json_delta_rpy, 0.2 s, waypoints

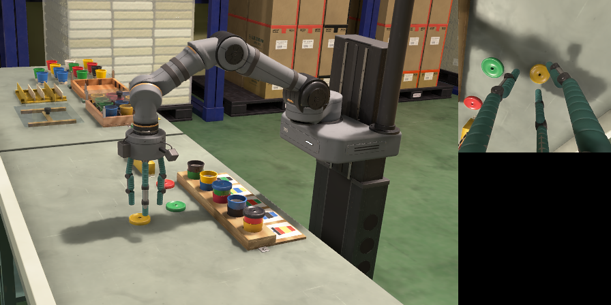R 653 100 48, -1 0 -100, 34 94 0, 69. Base. Camera 1111 1427 706, -44 -83 -34, -89 44 6

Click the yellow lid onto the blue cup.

{"arm": {"position": {"x": 13.6, "y": 0.3, "z": -11.0}, "rotation": {"roll": 0.2, "pitch": -0.8, "yaw": 0.1}}, "base": {"forward": 0.0, "left": 0.2, "turn_left": 0.0}}
